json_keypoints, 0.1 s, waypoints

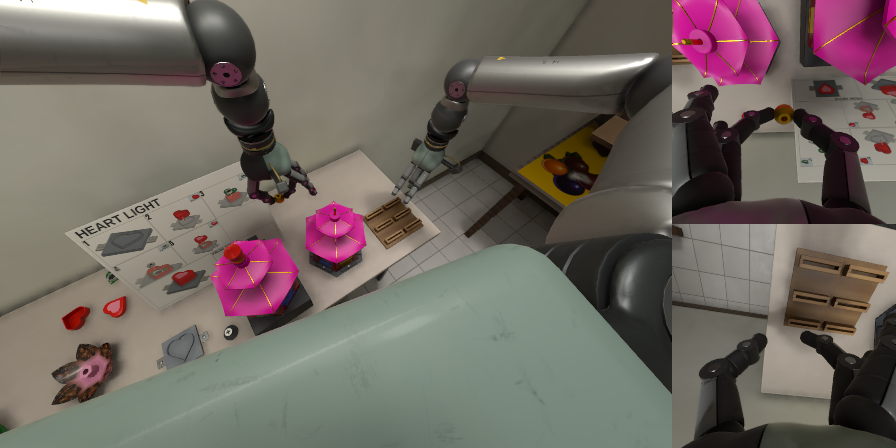R 484 -442 926, 0 0 -100, -44 90 0, 38, tips 0 -29 144, 23 103 129, 0 27 146, -23 100 132. L 463 -8 1067, -1 0 -100, -11 99 0, 19, tips 0 19 145, 23 -79 144, 0 -17 146, -23 -77 145. Base. Head -20 60. Camera 118 -25 1490, 47 -17 -87, -34 -94 0
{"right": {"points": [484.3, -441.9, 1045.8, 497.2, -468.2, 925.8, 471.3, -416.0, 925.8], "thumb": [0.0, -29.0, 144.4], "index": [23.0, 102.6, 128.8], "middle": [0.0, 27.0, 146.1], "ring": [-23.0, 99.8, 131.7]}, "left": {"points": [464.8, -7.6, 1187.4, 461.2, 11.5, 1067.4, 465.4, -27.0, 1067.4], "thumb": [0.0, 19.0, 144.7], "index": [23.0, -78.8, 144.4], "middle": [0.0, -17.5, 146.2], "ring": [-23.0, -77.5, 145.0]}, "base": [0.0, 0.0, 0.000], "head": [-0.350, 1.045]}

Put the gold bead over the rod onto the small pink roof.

{"right": {"points": [484.0, -441.4, 1045.8, 497.5, -468.4, 926.0, 471.4, -415.5, 925.7], "thumb": [0.0, -29.1, 144.4], "index": [23.0, 102.7, 128.7], "middle": [0.0, 27.7, 146.0], "ring": [-23.0, 103.9, 127.7]}, "left": {"points": [440.7, -58.7, 1186.4, 439.8, -46.7, 1066.4, 442.7, -71.3, 1066.5], "thumb": [0.0, 5.8, 140.0], "index": [23.0, -78.4, 144.5], "middle": [0.0, 1.4, 138.9], "ring": [-23.0, -77.6, 144.9]}, "base": [0.1, 0.0, 0.000], "head": [-0.347, 1.045]}
